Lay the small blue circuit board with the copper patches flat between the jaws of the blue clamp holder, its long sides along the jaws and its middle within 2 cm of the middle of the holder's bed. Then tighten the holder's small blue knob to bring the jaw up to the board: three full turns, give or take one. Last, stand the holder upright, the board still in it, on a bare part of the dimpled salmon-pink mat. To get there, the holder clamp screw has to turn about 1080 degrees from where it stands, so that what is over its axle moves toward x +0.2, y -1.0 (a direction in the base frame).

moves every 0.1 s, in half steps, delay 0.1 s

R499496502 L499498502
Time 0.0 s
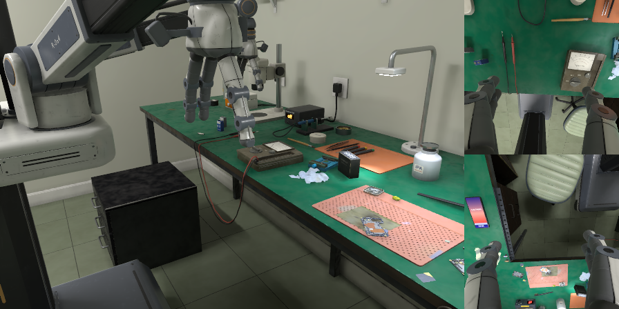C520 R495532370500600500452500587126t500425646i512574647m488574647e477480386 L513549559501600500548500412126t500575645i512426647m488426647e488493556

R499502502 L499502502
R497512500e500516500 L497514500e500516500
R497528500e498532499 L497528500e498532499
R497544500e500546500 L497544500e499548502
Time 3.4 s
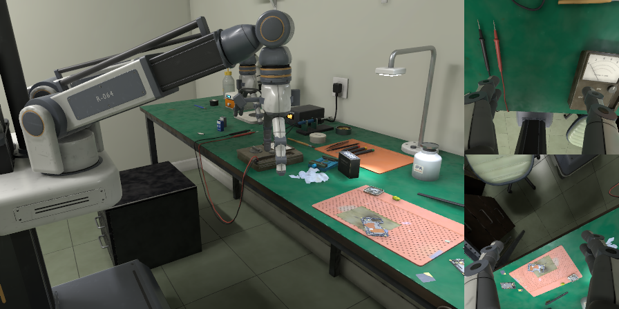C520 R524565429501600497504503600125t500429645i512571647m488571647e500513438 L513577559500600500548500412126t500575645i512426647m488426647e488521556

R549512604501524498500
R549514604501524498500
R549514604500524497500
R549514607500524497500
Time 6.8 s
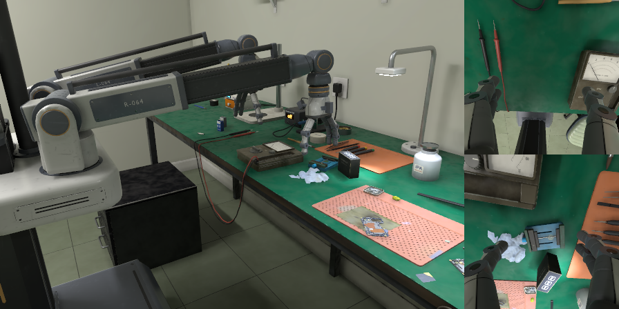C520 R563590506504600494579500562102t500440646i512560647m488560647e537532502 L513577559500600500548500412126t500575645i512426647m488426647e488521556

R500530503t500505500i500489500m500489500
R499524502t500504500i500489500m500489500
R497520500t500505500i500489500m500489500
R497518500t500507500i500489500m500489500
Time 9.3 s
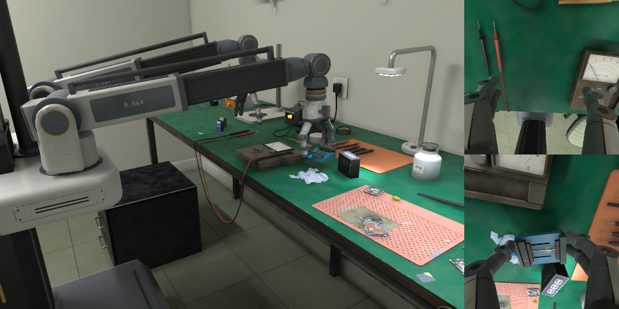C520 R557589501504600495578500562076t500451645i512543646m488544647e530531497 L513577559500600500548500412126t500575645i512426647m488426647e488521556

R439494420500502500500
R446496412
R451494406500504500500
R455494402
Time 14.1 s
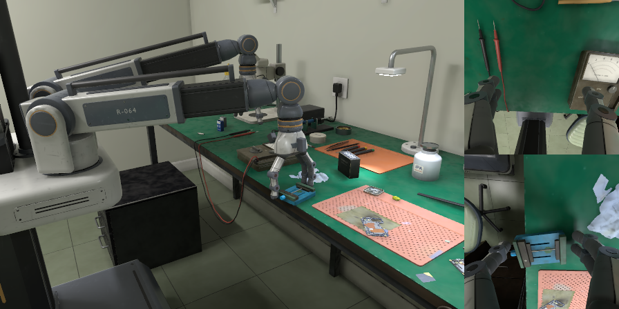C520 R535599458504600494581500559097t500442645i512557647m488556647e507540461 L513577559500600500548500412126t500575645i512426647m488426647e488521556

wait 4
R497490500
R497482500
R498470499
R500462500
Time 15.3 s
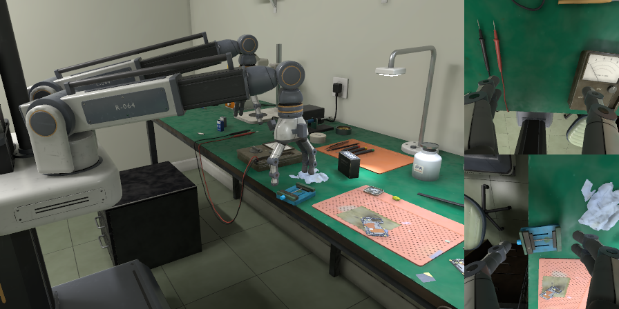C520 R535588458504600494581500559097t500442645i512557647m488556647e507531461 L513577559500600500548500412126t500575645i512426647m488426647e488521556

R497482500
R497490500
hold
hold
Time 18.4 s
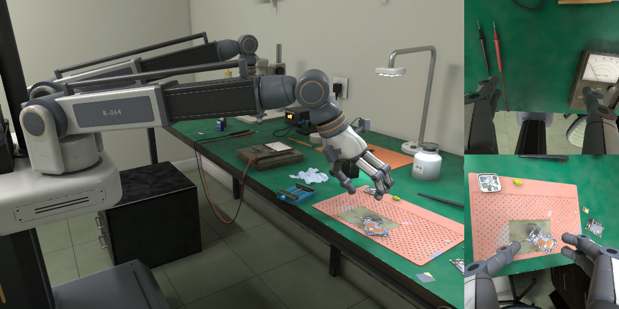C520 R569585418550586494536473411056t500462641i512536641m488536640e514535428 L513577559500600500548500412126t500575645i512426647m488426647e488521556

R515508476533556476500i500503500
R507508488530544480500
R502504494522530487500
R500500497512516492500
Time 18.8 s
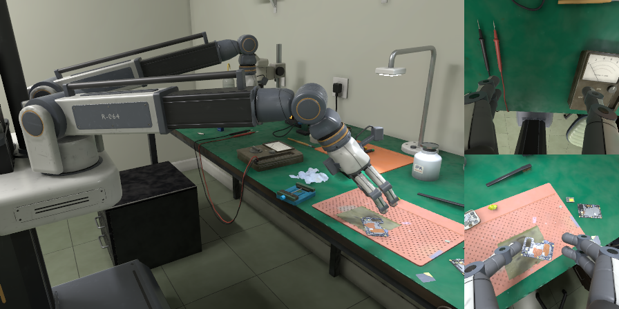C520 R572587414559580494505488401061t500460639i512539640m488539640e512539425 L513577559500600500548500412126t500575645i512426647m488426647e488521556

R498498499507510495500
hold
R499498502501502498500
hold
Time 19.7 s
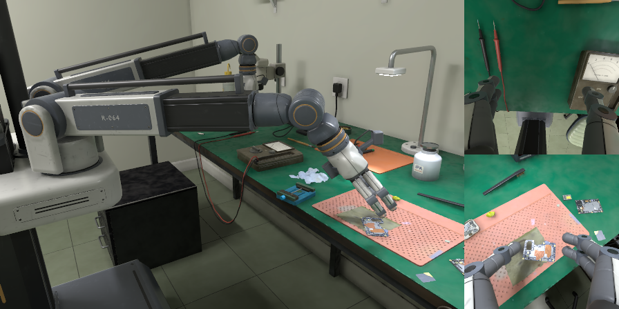C520 R572589414561579493497493400062t500460639i512539640m488539640e510541425 L513577559500600500548500412126t500575645i512426647m488426647e488521556

R499534504
R499532504
R499524502
R497516500
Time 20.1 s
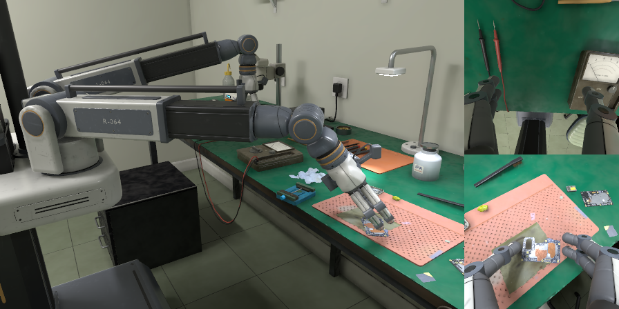C520 R572596415561579492496493400062t500460639i512539640m488539640e510547426 L513577559500600500548500412126t500575645i512426647m488426647e488521556

R497508500
R497502500
hold
R498498499
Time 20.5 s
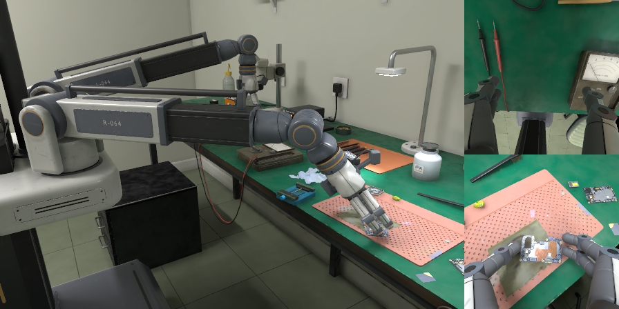C520 R572598415561579492496493400062t500460639i512539640m488539640e510550426 L513577559500600500548500412126t500575645i512426647m488426647e488521556

hold
R499498502
hold
hold
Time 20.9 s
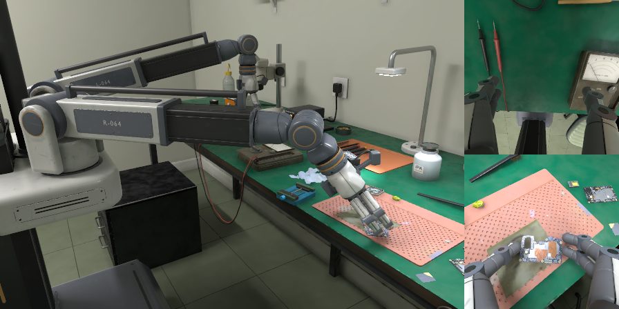C520 R572599415561579492496493400062t500460639i512539640m488539640e510550426 L513577559500600500548500412126t500575645i512426647m488426647e488521556

hold
R497498500
R497500500
R497502500
R497502500
R497502500
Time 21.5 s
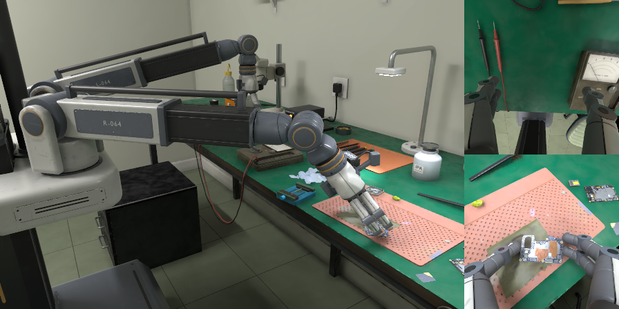C520 R572599415561579492496493400062t500460639i512539640m488539640e510551427 L513577559500600500548500412126t500575645i512426647m488426647e488521556

R497502500
R497504500
R499496502m500500501
hold
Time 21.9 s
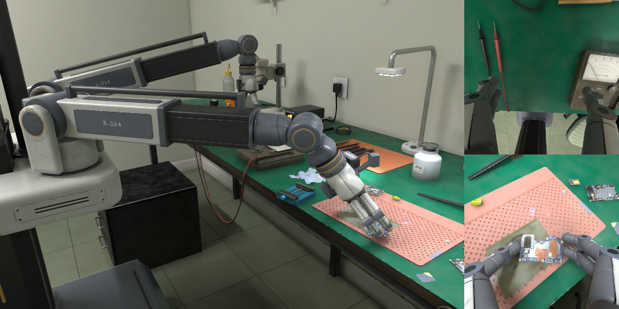C520 R572600415561579492496493400062t500460639i512539640m488539640e510551427 L513577559500600500548500412126t500575645i512426647m488426647e488521556

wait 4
R498498499
R498500499
R497502500
hold
hold
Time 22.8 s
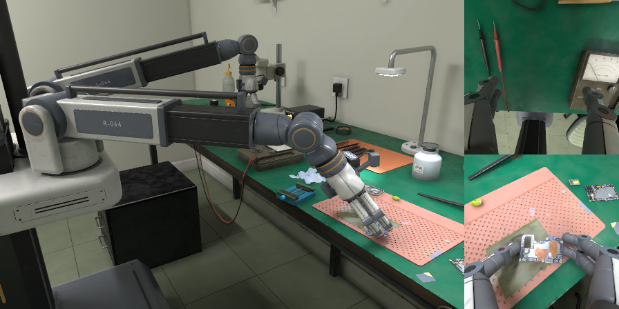C520 R572600415561579492496493400062t500459639i512539640m488539641e510551427 L513577559500600500548500412126t500575645i512426647m488426647e488521556

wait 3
R498502499t500504495i500495493m500495493
R498504499t500505493
R499504502i500496493m500495493
R499500502i500496495m500501501
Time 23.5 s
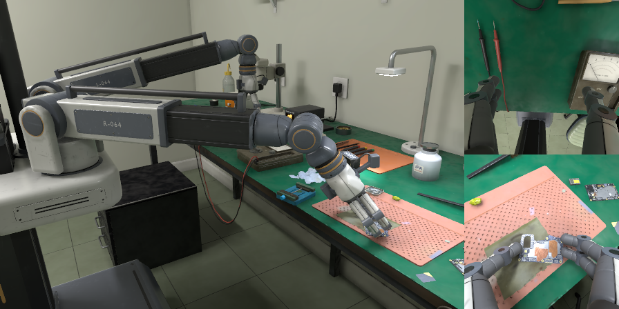C520 R572601415561579492496493400054t500463634i512534634m488535635e510552426 L513577559500600500548500412126t500575645i512426647m488426647e488521556

Rt500499504i500501500m500499500
Rt500500505i500500501m500496500
Rt500504504i500498502m500494499
Rt500505501i500497500
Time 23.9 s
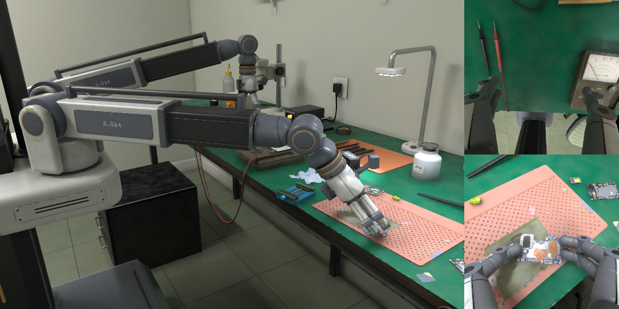C520 R572600415561579492496493400055t500462637i512533633m488536635e510552426 L513577559500600500548500412126t500575645i512426647m488426647e488521556

Rt500507498i500495497m500492496
Rt500507497i500497497
hold
hold
R498500499
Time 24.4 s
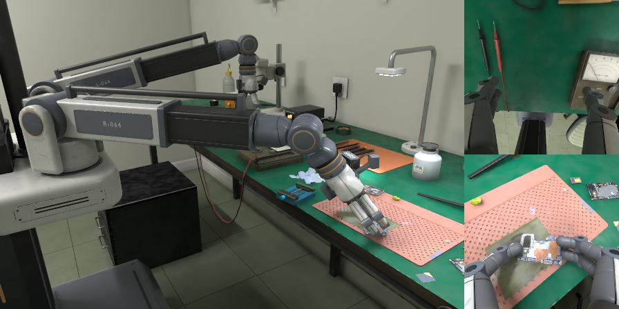C520 R572601415561579493496494400053t500462636i512528631m488537633e510552426 L513577559500600500548500412126t500575645i512426647m488426647e488521556

hold
R498498499
hold
R498496499
hold
R500494500
R499490502
R499488502
R497482500
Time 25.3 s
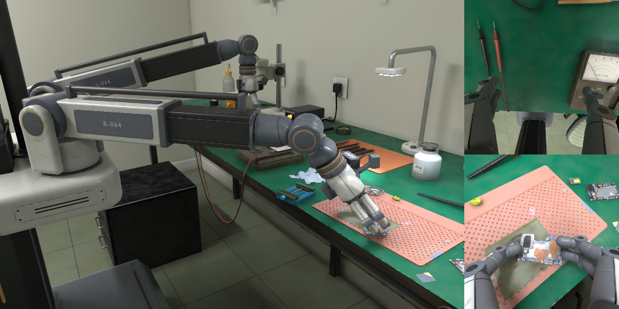C520 R572600415561579492496493400053t500462636i512528631m488537633e510551427 L513577559500600500548500412126t500575645i512426647m488426647e488521556

R497476500
R496468502
R495460506500498500500m500492499
R482462521500488500500
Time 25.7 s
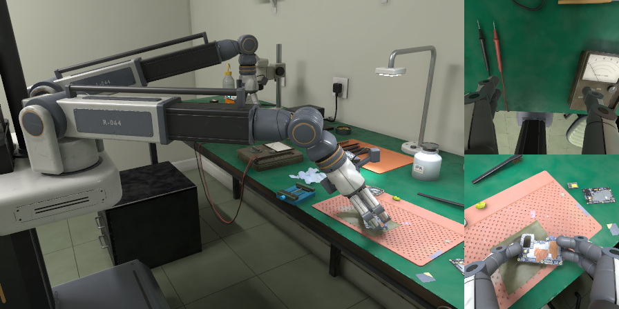C520 R572596415561579492496493400053t500462636i512528631m488537633e510548427 L513577559500600500548500412126t500575645i512426647m488426647e488521556

R462476542500474500500
R447488557501464498500
R440496565501460498500
R442496566500458500500
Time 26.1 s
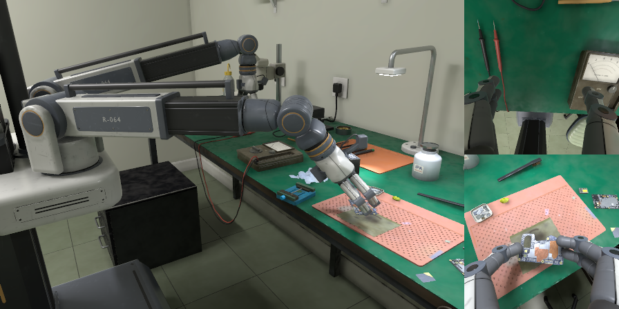C520 R566592422561579501511493401053t500463636i512528631m488537634e504544428 L513577559500600500548500412126t500575645i512426647m488426647e488521556

R442498566500458500500
R442496566500458500500
R442496566500458500500
R442496566502458501500
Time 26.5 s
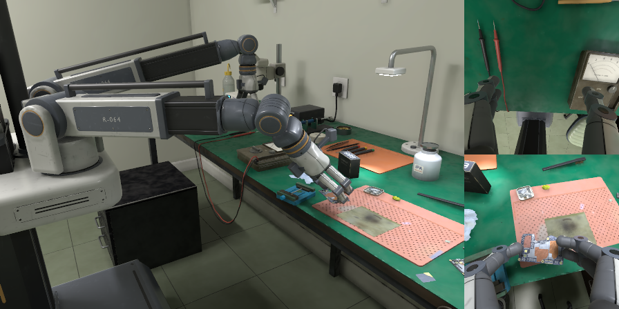C520 R554592436559579519539493408053t500463636i512528631m488537634e494545432 L513577559500600500548500412126t500575645i512426647m488426647e488521556

R443496564502458501500
R447500560502462501500
R455502554500468500500
R468506538500476500500
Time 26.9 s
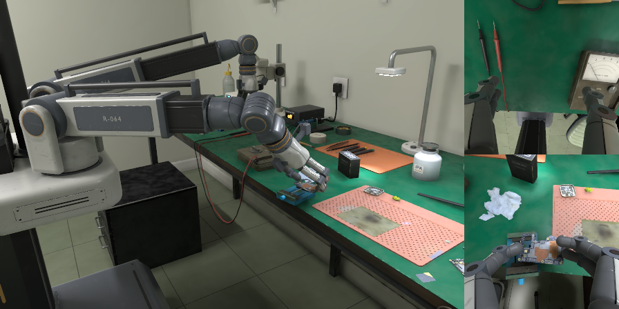C520 R543592449551579534563493423053t500463636i512528631m488537634e487544435 L513577559500600500548500412126t500575645i512426647m488426647e488521556

R483508520
R493508505
hold
R498500499
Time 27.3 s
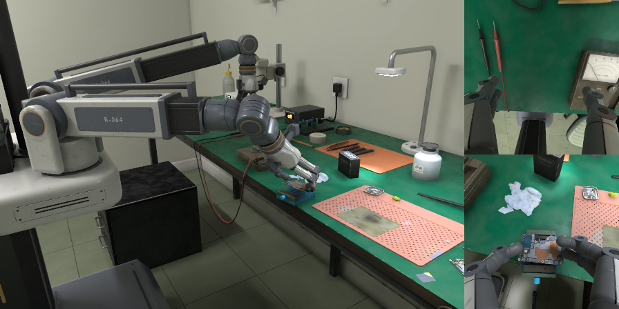C520 R538594455547579539571493430053t500463636i512528631m488537634e485546437 L513577559500600500548500412126t500575645i512426647m488426647e488521556

hold
hold
hold
R499498502502498501500
R499502502504494501500
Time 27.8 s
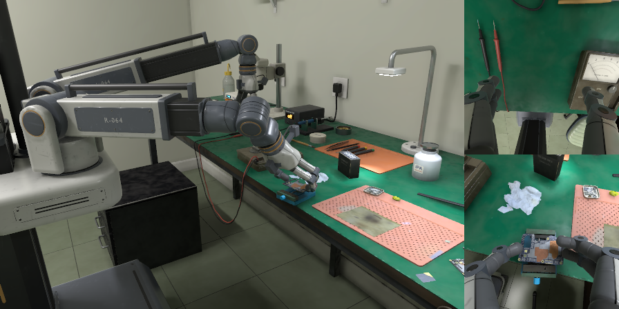C520 R539594454547579540571493430053t500463636i512528631m488537634e485546437 L513577559500600500548500412126t500575645i512426647m488426647e488521556

R497508500506492502500
R497510500505492504500
R499508502503494503500
R499504502
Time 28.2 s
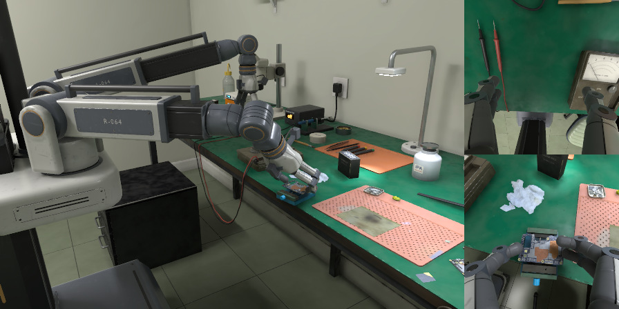C520 R538596455543578544574497433053t500463636i512528631m488537634e488548434 L513577559500600500548500412126t500575645i512426647m488426647e488521556

R497502500
R497502500
R497502500
R497502500
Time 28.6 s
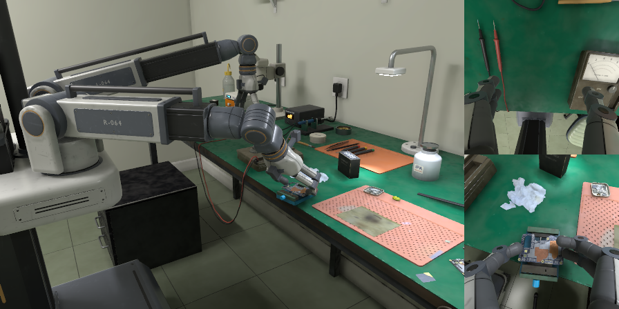C520 R538597455543578545575497434053t500463636i512528631m488537634e488549434 L513577559500600500548500412126t500575645i512426647m488426647e488521556

hold
R499500502
R499502502
R497496500
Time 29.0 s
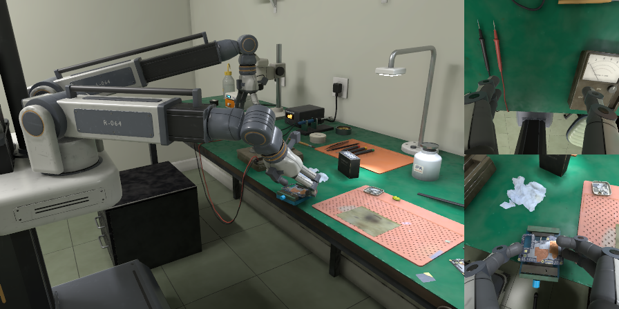C520 R538598455543578545575497434053t500463636i512528631m488537634e488550434 L513577559500600500548500412126t500575645i512426647m488426647e488521556

hold
R500496500
hold
hold
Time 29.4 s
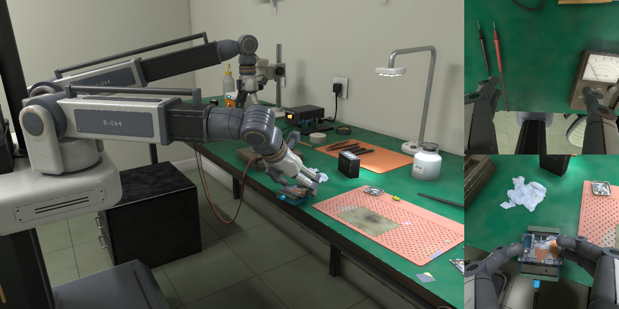C520 R538598455543578545575497434053t500463636i512528631m488537634e488550434 L513577559500600500548500412126t500575645i512426647m488426647e488521556

hold
Rt500506498m500493498
Rt500502499m500497499
Rt500499501m500500501
Rt500497503i500502500m500502503
Rt500496504i500504500m500504505
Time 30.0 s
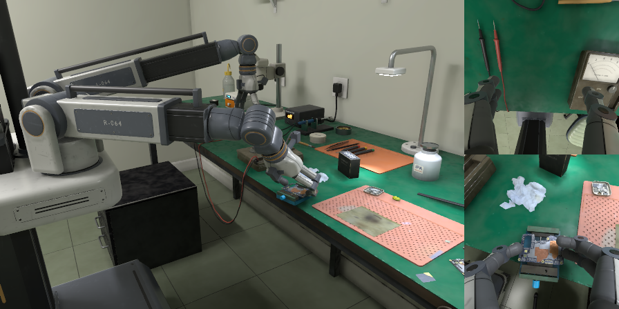C520 R538598455543578545575497434053t500462636i512528631m488538634e488550434 L513577559500600500548500412126t500575645i512426647m488426647e488521556

Rt500495505i500505502m500505506
Rt500496507i500512513m500503508
Rt500499504m500502507
Rt500501501m500499503
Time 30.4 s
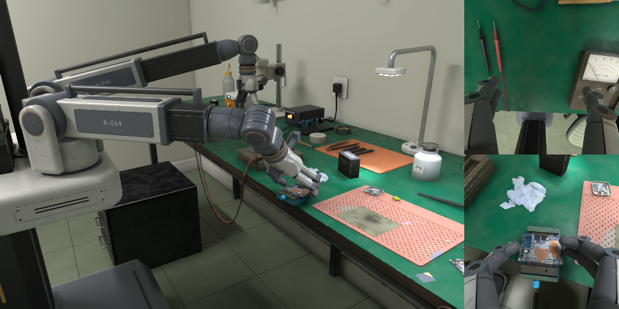C520 R538598455543578545575497434067t500456644i512538638m488544642e488550434 L513577559500600500548500412126t500575645i512426647m488426647e488521556

hold
Rt500501498i500500501
Rt500497500m500499500
Rt500498502i500497500m500496500
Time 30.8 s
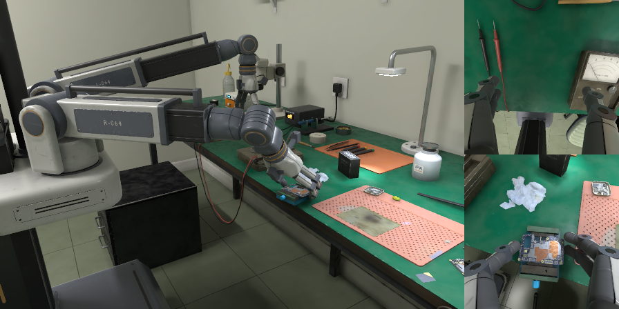C520 R538598455543578545575497434067t500458643i512542644m488543644e488550434 L513577559500600500548500412126t500575645i512426647m488426647e488521556

Rt500500503i500495500m500495500
Rt500501499i500501500m500501500
Rt500502498i500502500m500502500
Rt500501497
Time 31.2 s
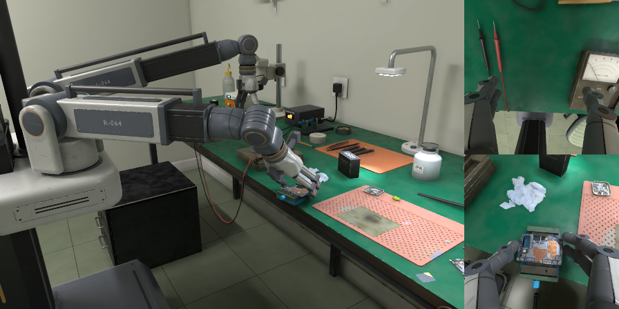C520 R538598455543578545575497434067t500456644i512540644m488541644e488550434 L513577559500600500548500412126t500575645i512426647m488426647e488521556

R497490500
R497480500
R497472497
R494472495
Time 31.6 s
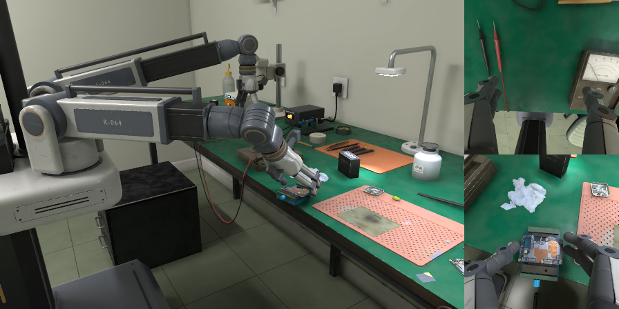C520 R538595455543578545575497434068t500457642i512542644m488542644e487547434 L513577559500600500548500412126t500575645i512426647m488426647e488521556

R488476490t500500501
R482482485
R483488483
R489494488
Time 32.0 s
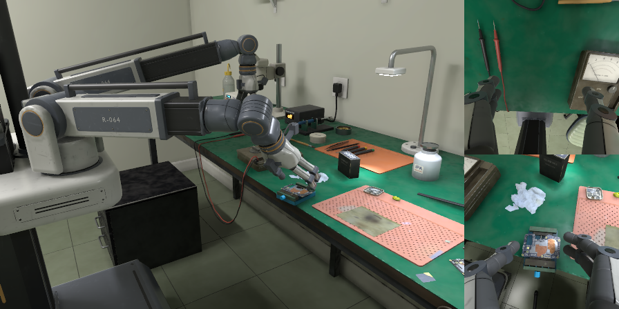C520 R536592452543578545575497434068t500457643i512542644m488542644e485545432 L513577559500600500548500412126t500575645i512426647m488426647e488521556

R494496495
R496496499
hold
hold
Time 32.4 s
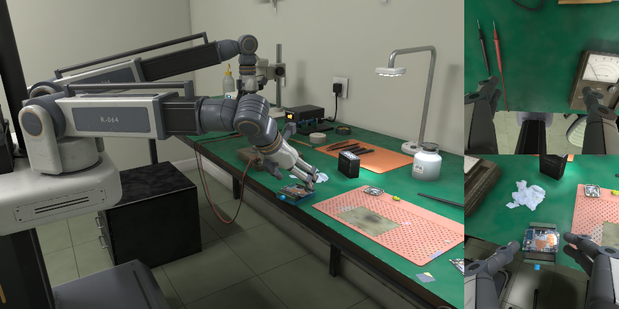C520 R535591451543578545575497434068t500457643i512542644m488542644e484544431 L513577559500600500548500412126t500575645i512426647m488426647e488521556

hold
Rt500497501i500504501m500503501
Rt500490503i500509503m500512503
Rt500479504i500519504m500523504
Rt500475502i500527502m500523502
Rt500481500i500519501
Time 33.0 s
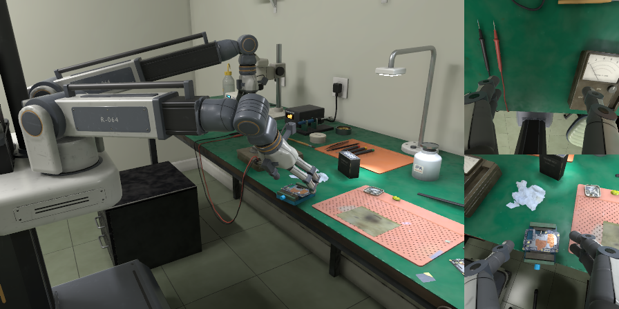C520 R535591451543578545575497434099t500442647i512556647m488559648e484544432 L513577559500600500548500412126t500575645i512426647m488426647e488521556

Rt500488498m500508499
Ri500505499m500507499
Rt500499500
Rt500498500
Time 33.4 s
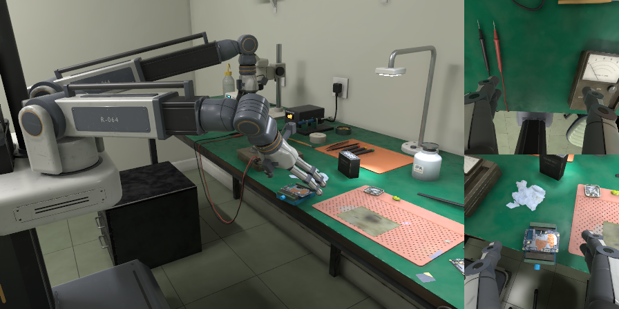C520 R535591451543578545575497434126t500426646i512572647m488573647e484544432 L513577559500600500548500412126t500575645i512426647m488426647e488521556

Rt500502500i500498500m500497500 Lt500497500i500503500m500503500
R493498496503500497500t500512500i500489500m500488500 L502498488500504497500t500489500i500511500m500511500
R488498493505502494500t500512500i500488500 L509498474500508494500t500488500i500512500m500512500
R480498486511502491500t500510499i500489499m500489499 L516496456498512490500t500490500i500511500m500511500
R477498483512502489500t500507499i500490499m500489499 L522496443499516489500t500492500i500504500m500504500
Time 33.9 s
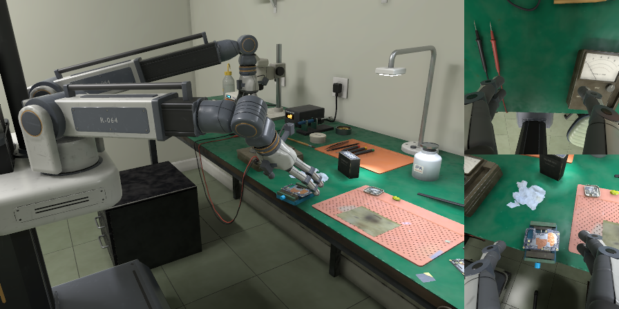C520 R534591451544577546574497433111t500435646i512564647m488564647e483545430 L514577557502600500546499411113t500566646i512436647m488436647e488521554

R474498484514502486500t500506500i500489500m500489500 L524498434500516487500i500504500m500504500
R476498485513504485500t500505500i500488500m500488500 L525498433500516487500t500500501i500505500m500505500
R479502485513504485500t500506500i500487500m500487500 L524498434499514489500t500505500i500501500m500501500
R480502486514504486500t500507500i500488500m500488500 L524498434499514489500t500499500i500501500m500501500
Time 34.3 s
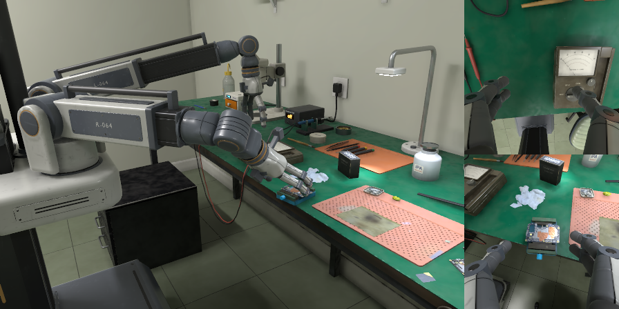C520 R529591447553567552573496431088t500444646i512549647m488549646e473551425 L519577543511599499535495406100t500560646i512443647m488443647e488521541

R481504489516502487500t500508500i500488500m500488500 L524500434499514489500t500484501i500512501m500512501
R482502490516502487500t500509500i500488500m500488500 L526500435499512489500t500497499i500500499m500500499
R486504491515500489500t500509500i500488500m500488500 L526500435501512490500t500490500i500508500m500508500
R488504493516500490500t500509500i500488500m500488500 L527502434501512490500t500506498i500494499m500494499
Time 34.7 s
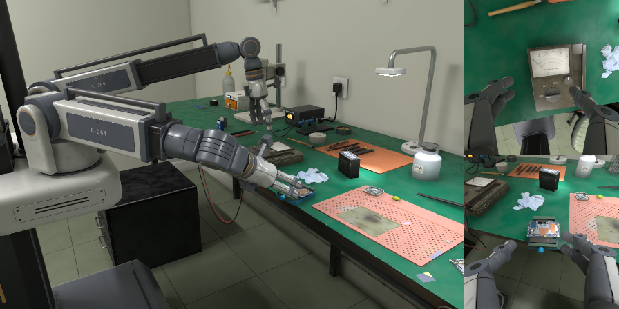C520 R526592445559557557571497430067t500452646i512536647m488537646e468555422 L524577531517598497526493404086t500552647i512449647m488449647e489522533

R488506493516500490500t500509500i500488500m500488500 L524502434501512490500t500505499i500496500m500496500
R490506494516502487500t500511500i500488500m500488500 L524502434501512490500
R490506494514502486500t500512500i500493500m500490500 L526502435502514488500
R491508495514502486500t500512500i500495500m500495500 L526504435502514488500
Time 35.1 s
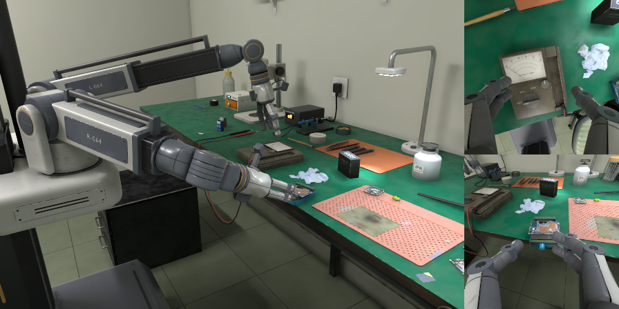C520 R524593444563546563571499429042t500463646i512522647m488523647e464562418 L530578517523597496518492402096t500557646i512444647m488444647e491523522

R493510496516502487500t500513500i500496500m500496500 L524504434501512490500
R494510498516502487500t500512500m500498500 L524504434501512490500
R494510498513502488500t500503499i500496499m500496499 L524506434502512488500
R494510500510504485500t500502500i500499500m500499500 L524508437503514487500
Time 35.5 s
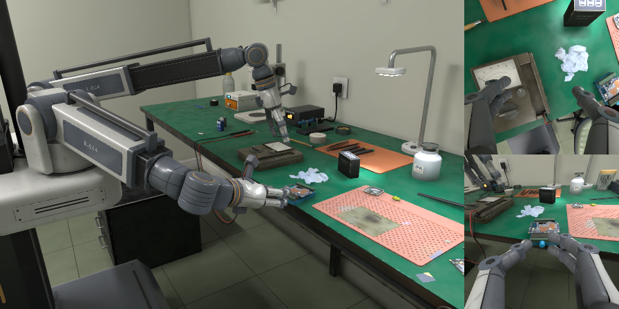C520 R523596443568531566570501428019t500480646i512516647m488516647e461571416 L536580502530595495507492401097t500558645i512444647m488444647e493526509

R496510499510506485500t500503499i500499500m500499500 L524510437503514487500
R496510499510506485500t500507498i500496499m500497499 L526512435503514487500
R497512500511504483500t500501500i500501500m500501500 L524514437503516487500
R499514502513502485500t500501500i500501500 L523518438504516485500
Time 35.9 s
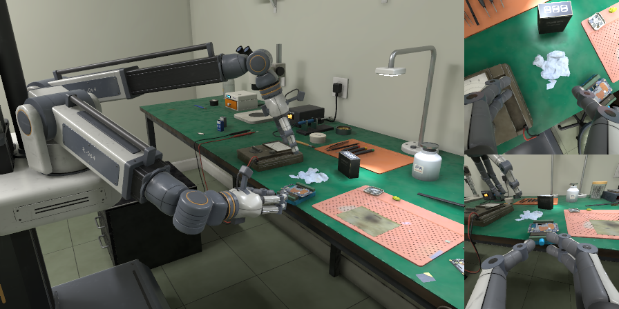C520 R523598442573520566567499426015t500482645i512515646m488515646e459577416 L541582490537593494498494400097t500558645i512444647m488444647e494529501

R499514502514502486500t500499501 L522526443506518484500
R499514502514502486500 L520532446507520480500
R499514502512500489500 L514532462507520482500
R499510502509500492500 L505526478504514485500
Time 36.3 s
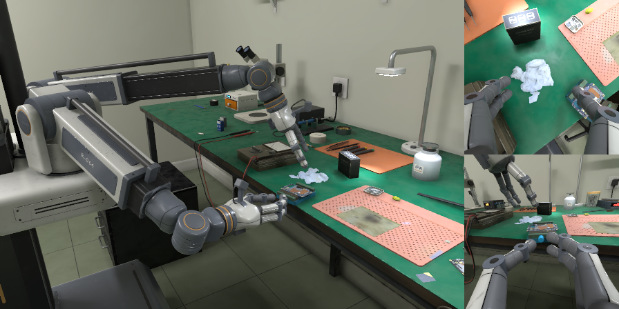C520 R523601442575505566566499425015t500483645i512515646m488516646e458588415 L546588477548588492483501401097t500558645i512444647m488444647e493538489

R499504502507500495500 L501516493502508491500
R499500502503500497500 L498508499502506494500
L500502500
hold
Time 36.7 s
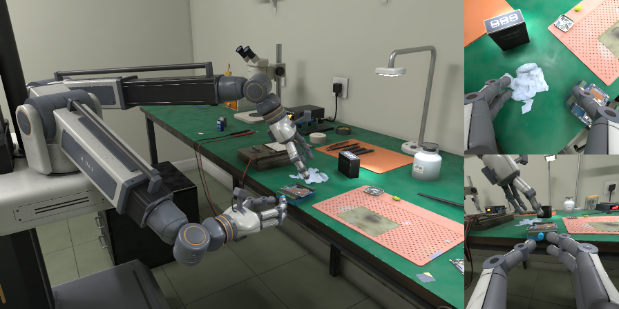C520 R523603442575500566566500425016t500483645i512515646m488516646e458591415 L547592475552585491477504403097t500558645i512444647m488444647e491541489

hold
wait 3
R499496504 L496494502
hold
hold
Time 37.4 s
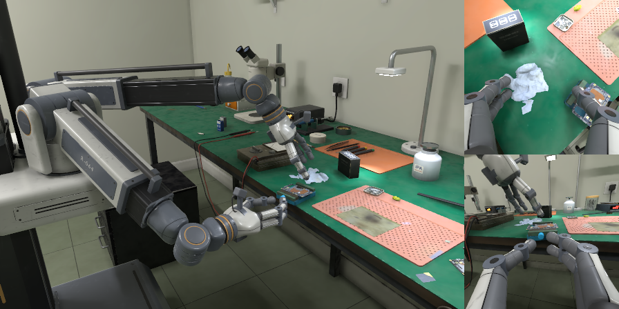C520 R523602443575500566566500425016t500483645i512515646m488516646e458591415 L547592475552585491477504403097t500558645i512444647m488444647e491541489

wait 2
L496502499
L494506498
L494508498
L496508499
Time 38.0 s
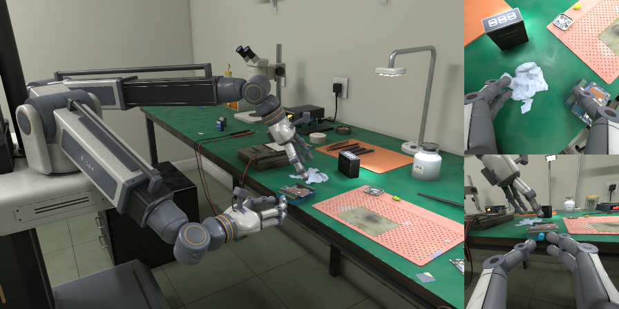C520 R523603443575500566566500425016t500483645i512515646m488516646e459591415 L546593475552585491477504403097t500558645i512444647m488444647e491542489

L497508500
L499508502
L499508502
L499508502
